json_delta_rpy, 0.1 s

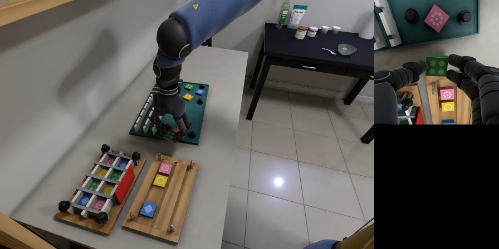R 224 -980 88, 0 0 -100, -22 98 0, 34, tips 0 -28 176, 15 28 178, -15 28 178. Base. Camera 598 -643 623, -58 -41 -70, -60 80 3

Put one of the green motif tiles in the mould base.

{"arm": {"position": {"x": 21.4, "y": 11.3, "z": 3.0}, "rotation": {"roll": -0.2, "pitch": -0.1, "yaw": 1.0}, "grip": 0.13}}
